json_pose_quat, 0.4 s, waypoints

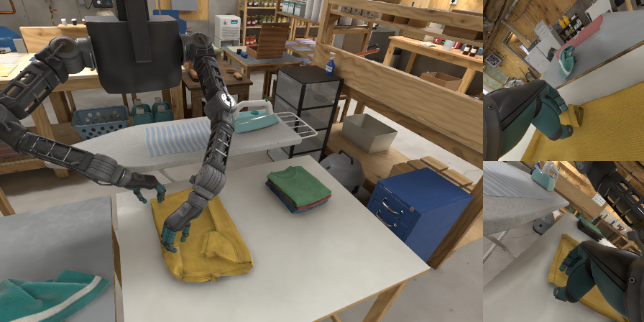R 433 -90 32, 0 13 -99, 8 99 13, 35, tips 15 22 124, 21 72 126, 4 72 125, -12 72 122. L 670 -64 41, 14 -15 -98, -28 94 -18, 31, tips 15 -24 124, 21 -69 125, 4 -70 125, -12 -70 122. Base. Camera 1238 -170 740, -72 40 -57, 45 89 5
{"right": {"position": [0.433, -0.090, 0.032], "rotation": [0.003, -0.041, -0.997, -0.066], "gripper": 0.035, "thumb": [0.015, 0.022, 0.124], "index": [0.021, 0.072, 0.126], "middle": [0.004, 0.072, 0.125], "ring": [-0.012, 0.072, 0.122]}, "left": {"position": [0.670, -0.064, 0.041], "rotation": [0.058, -0.148, 0.984, -0.084], "gripper": 0.031, "thumb": [0.015, -0.024, 0.124], "index": [0.021, -0.069, 0.125], "middle": [0.004, -0.070, 0.125], "ring": [-0.012, -0.070, 0.122]}, "base": [0.000, 0.000, 0.000]}

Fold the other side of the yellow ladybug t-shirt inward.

{"right": {"position": [0.432, -0.090, 0.018], "rotation": [0.000, -0.041, -0.997, -0.069]}, "left": {"position": [0.672, -0.060, 0.024], "rotation": [0.056, -0.152, 0.984, -0.080]}}
